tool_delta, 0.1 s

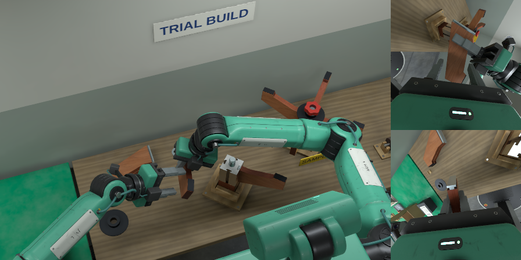R -12 1340 827, -35 94 1, 93 35 -3, 18. L -31 1301 765, 78 48 40, 35 -87 35, 62. Base. Camera 2368, 1 81 58, 100 -2 0

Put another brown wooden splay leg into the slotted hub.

R504526492490501511482 L508493479502498507500 B500500500
